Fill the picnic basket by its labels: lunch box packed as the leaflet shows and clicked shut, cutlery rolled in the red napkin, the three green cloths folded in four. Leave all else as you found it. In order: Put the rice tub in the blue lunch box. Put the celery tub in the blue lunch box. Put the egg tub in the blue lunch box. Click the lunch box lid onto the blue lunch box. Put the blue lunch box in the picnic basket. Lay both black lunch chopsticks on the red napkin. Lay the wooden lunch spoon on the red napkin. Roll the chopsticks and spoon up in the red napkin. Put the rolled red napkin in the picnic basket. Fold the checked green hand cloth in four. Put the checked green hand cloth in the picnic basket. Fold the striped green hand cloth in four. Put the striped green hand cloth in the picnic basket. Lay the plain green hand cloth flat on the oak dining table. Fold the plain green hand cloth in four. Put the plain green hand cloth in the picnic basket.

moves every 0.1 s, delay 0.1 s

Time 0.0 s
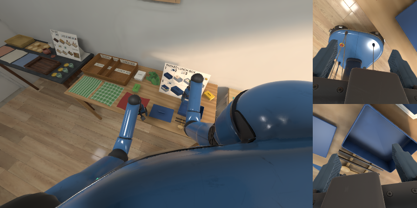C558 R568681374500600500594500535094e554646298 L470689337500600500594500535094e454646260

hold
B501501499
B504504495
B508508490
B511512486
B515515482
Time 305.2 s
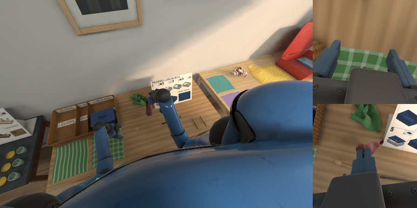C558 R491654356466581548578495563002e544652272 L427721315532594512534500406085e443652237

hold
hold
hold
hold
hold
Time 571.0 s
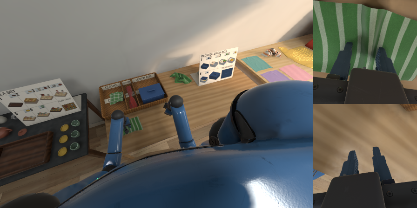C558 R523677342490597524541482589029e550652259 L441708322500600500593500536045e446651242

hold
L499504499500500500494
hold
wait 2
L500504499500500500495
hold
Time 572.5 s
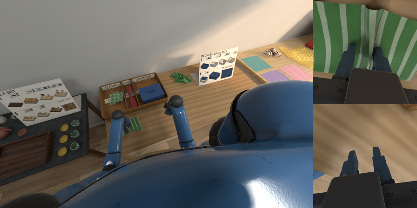C558 R523677342490597524541482589029e550652259 L441708322500600500593500536034e446651242

L499504499500500500503
hold
L500504499499500500495
hold
hold
L500504498500500500490
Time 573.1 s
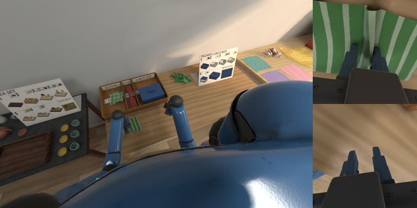C558 R523677342490597524541482589029e550652259 L441708322500600500593500536028e446651242

L500504498500500500496
L500504499500500500503
L500504499500500500494
hold
L500504499499500500490
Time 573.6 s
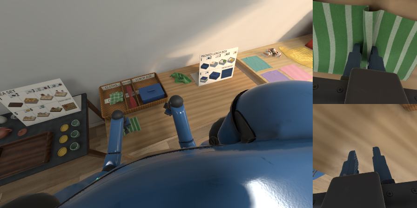C558 R523677342490597524541482589029e550652259 L441708322500600501593500536021e446651241

L500504499499500500490
L500504499
hold
L500504499500500500494
L500504499500500500494
L500504499500500499494
hold
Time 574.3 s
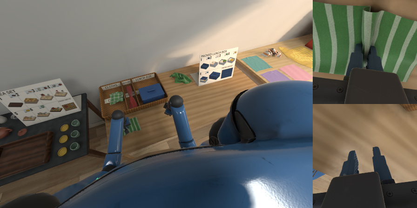C558 R523677342490597524541482589029e550652259 L441708322500600501593500536013e446651242

hold
hold
L500504499499500500494
L500504499499500500494
L500504499500500500500
hold
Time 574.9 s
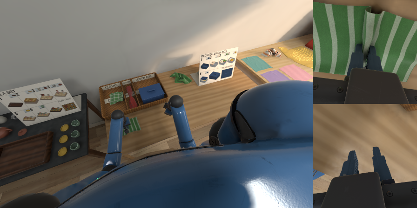C558 R523677342490597524541482589029e550652259 L441708322500600500593500536011e446651242

hold
hold
L500496499
L500487499
L500481500500500500495
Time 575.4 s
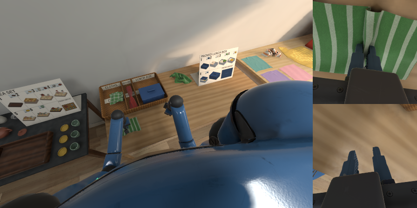C558 R523677342490597524541482589029e550652258 L441706321500600500593500536010e447651241

L500479500500500500495
L500479500500500500495
L500479500
L500479500
L500479500500501500500
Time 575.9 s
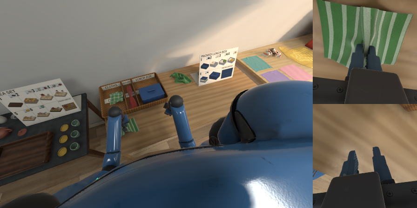C558 R523676342490597524541482589029e550652259 L441695321500600501593500536010e446651242

L499478501502504501500
L498476503505507503500
L497475503507509504500
L497474503507509504500
L497476504506509503500
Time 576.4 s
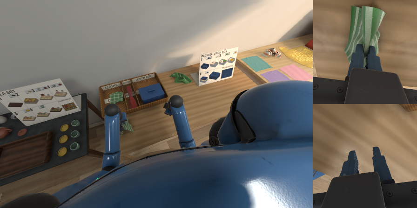C558 R523677342490597524541482589029e550652258 L440680322496599510597502524010e447651242

L496479506506509503500
L494482507505511505500
L493485508503514506500
L493488509502515507500
L492490510502514507500
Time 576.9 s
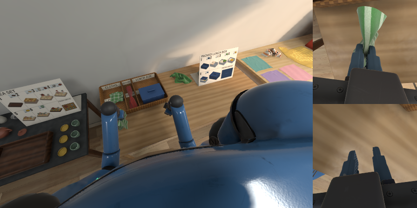C558 R523677342490597524541482589029e550652258 L437672326491598519600509503010e447651243

L492491510502514507500
L491491510503515507500
L492491510503515506500
L492491510502514506500
L492490511502514507500
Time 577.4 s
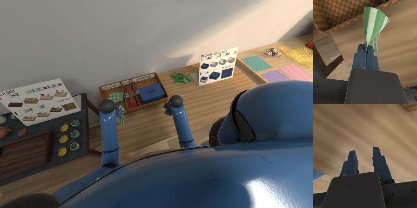C558 R523677342490597524541482589029e550652258 L433667331485595527595522476003e446650246

L492490511503515507500
L492491510503515507500
L492491510502515507500
L493490510502515507500
L493490510503514507500
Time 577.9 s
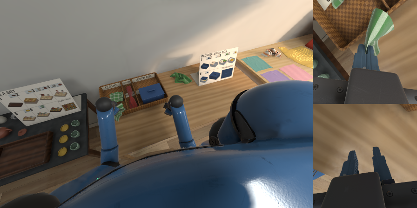C558 R523677342490597524541482589029e550652258 L428661337482591536580535452003e445650248

L492490510503514506500
L492491510502515506500
L493492511502515507500
L492493513502514507500
L491496516502511506500
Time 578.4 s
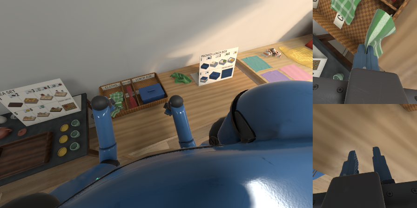C558 R523677342490597524541482589029e550652258 L423656344482587546556548432003e444649251

L489499519502507505500
L487501522501507505500
L486502526501508506500
L486502527502508506500
L486502527502508506500
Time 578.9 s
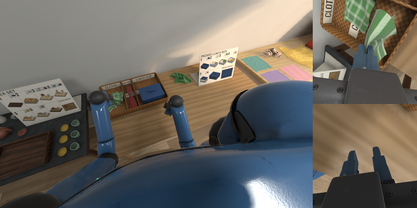C558 R523677342490597524541482589029e550652258 L417657356480584550541554426003e442647257

L486502525501507505500
L488502521501506504500
L494501512
L498500503501501501500
hold
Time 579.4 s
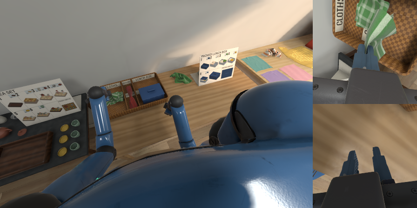C559 R523677342490597524541482589029e550652258 L411658366480582554529557424003e439644264

hold
hold
hold
hold
hold
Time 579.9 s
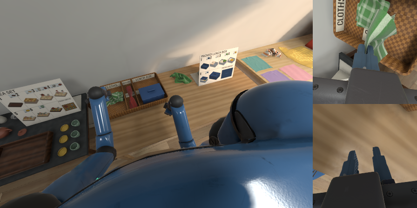C558 R523677342490597524541482589029e550652258 L411658366480582554529558424003e439644264

hold
hold
hold
hold
hold
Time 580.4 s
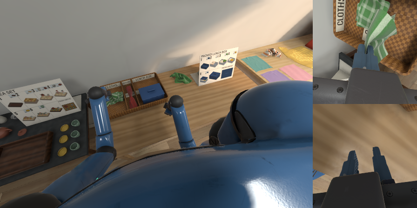C558 R523677342490597524541482589029e550652258 L411658366480582554529558424003e439644264

hold
hold
hold
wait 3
L496504511
L492509523501500501500
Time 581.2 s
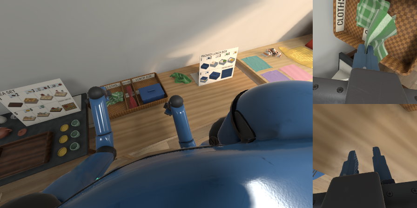C558 R523677342490597524541482589029e550652258 L411658367480582554529558424003e439644264

L490511527502500501500
L490511526503500501500
L491512523503500501500
L492512520
L494513517
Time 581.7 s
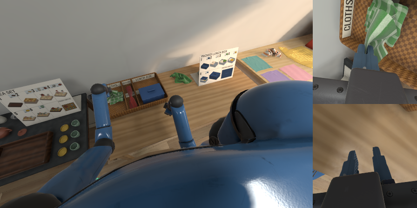C558 R523677342490597524541482589029e550652258 L406665381478579557529561426003e437640272

L496516513501500500500
L497516508
L498516504
L500514500
L501512497499500500500
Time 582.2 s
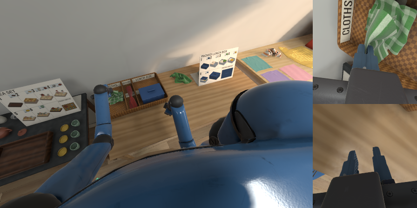C558 R523677342490597524541482589029e550652258 L404673386478579557529561426003e435637275

L502511494
L503510493
L504509491499500500500
L504509490498500499500
L505510489497500499500
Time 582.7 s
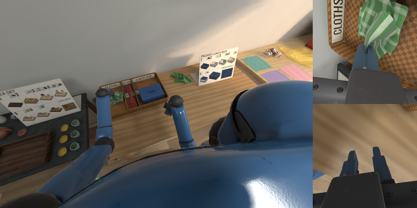C558 R523677342490597524541482589029e550652258 L405679382478580556529560425003e436639272

L504510488498500499500
L504509488498500499500
L504509488498500499500
L505510488498500499500
L505511488498500499500
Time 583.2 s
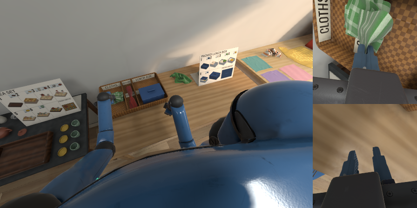C558 R523677342490597524541482589029e550652258 L408685375480583552530556423003e438643267

L505511488498500499500
L504510488498500500500
L504511488497500500500
L504511489497500499500
L504511490498500499500
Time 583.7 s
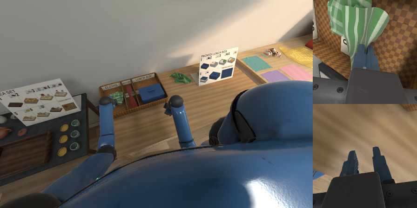C558 R523677342490597524541482589029e550652258 L410692369481586548531552420003e439645263

L504510491498500499500
L503509492498500499500
L503510491498500499500
L503511491498500499500
L503510492498500499500
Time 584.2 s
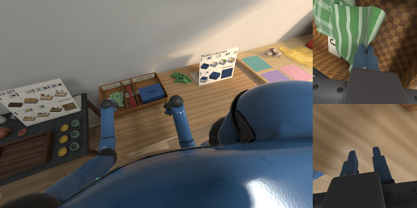C558 R523677342490597524541482589029e550652258 L412697364483588545532548418003e440646259

L502505496
hold
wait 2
L500501498499500500500
L501502497498500500500
L501502497498500499500
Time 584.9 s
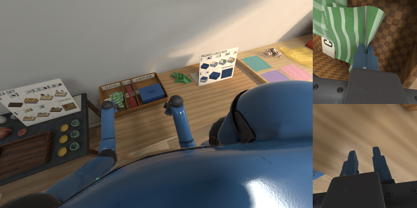C558 R523677342490597524541482589029e550652258 L413699362483588543532547418003e440646259

L501501497498500499505
hold
L501500499499500500510
hold
L500499500499500499515
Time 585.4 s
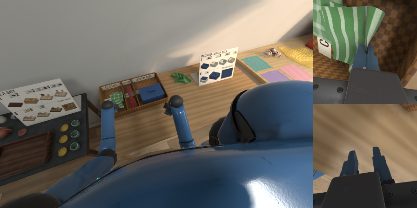C558 R523677342490597524541482589029e550652258 L413700361484590541533544416004e440646259

L500498499
L500496498
L501494496498500500500
L502491495497500499500
L503488495497500499500
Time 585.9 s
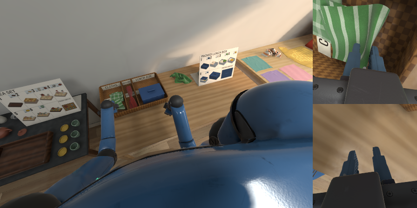C558 R523677342490597524541482589029e550652258 L414698360485591538533541415019e440646260

L503487493497500499500
L503486492497500499500
L502485490498500499503
L502483488498500499500
L502481487499500499506
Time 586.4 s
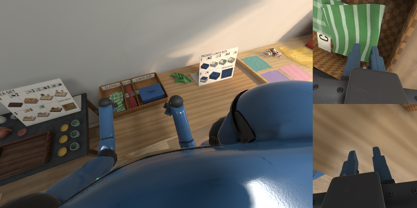C558 R523677342490597524541482589029e550652258 L415691356487593534534537413019e440646258

L501480485499500500500
L501480484499500500503
L501480484
L501483482499500500500
L500487481
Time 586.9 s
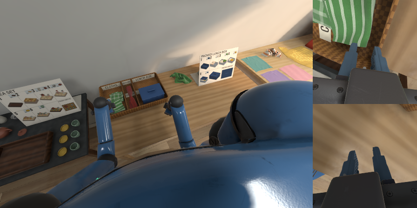C558 R523677342490597524541482589029e550652258 L416680348487593533534535413028e441648254

L499491480
L499494478
L499495477
L499496477
L499497479
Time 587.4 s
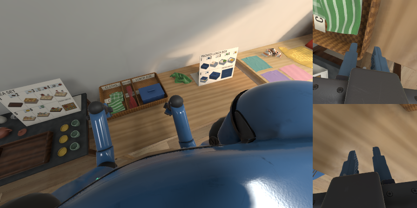C558 R523677342490597524541482589029e550652258 L415675336487594533534535413028e442650246

L499498488
hold
L500501500
hold
hold
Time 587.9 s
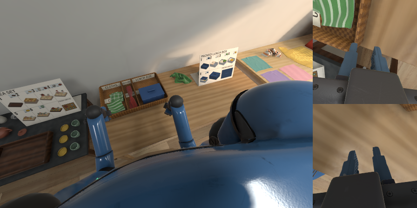C558 R523677342490597524541482589029e550652258 L415674330487594532534535413028e443651241

hold
B500499500
B501494500
B501487500
B502480500
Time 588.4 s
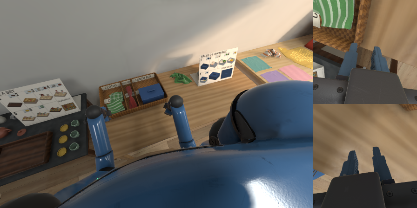C558 R524676343491597524541482589029e551652259 L416674331488594533534535413028e444651241

B502474500
B503467501
B503461501
B504457500
B504453500
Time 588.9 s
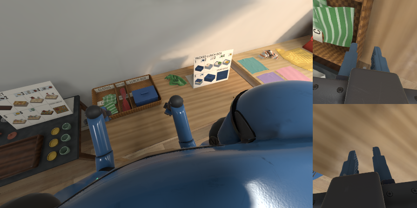C558 R523677342491597524541482589029e549652258 L415674331487594532534535413028e441651240

B505448501
B505443501
B505441501
B505439501
B505437500
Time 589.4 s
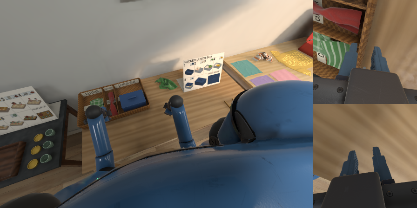C558 R523677342490597524541482589029e547652257 L415674330487594532534535413028e440651240

B505437500
B506437501
B506437501
B505438501
B505441501
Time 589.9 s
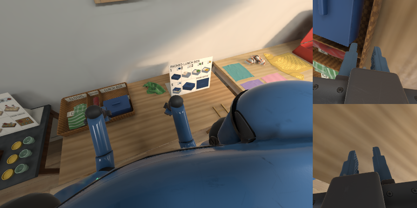C559 R523677342490597524541482589029e550652258 L415674330487594532534535413028e443651241

B505443500
B505446500
B504451501
B504456501
B503461500
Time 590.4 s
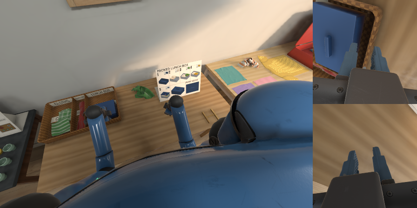C559 R523677342490597524541482589029e550652258 L415674330487594532534535413028e443651241

B503466500
B502472500
B502479500
B501485500
B501492500
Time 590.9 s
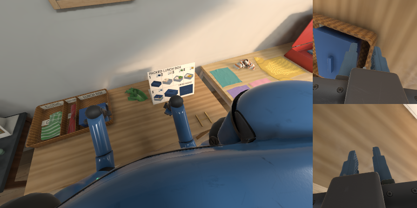C559 R523677342490597524541482589029e549652258 L415674330487594532534535413028e442651241

hold
hold
hold
hold
hold
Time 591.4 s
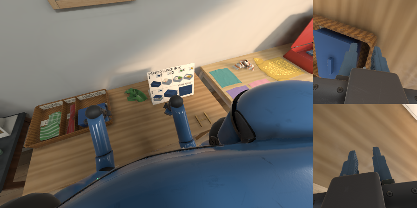C558 R523677342490597524541482589029e551652259 L415674330487594532534535413028e444651241

R486500504500502502500
R471500507500505503503
R465499508501506503500
R465499508501505503504
R466499507500505504500
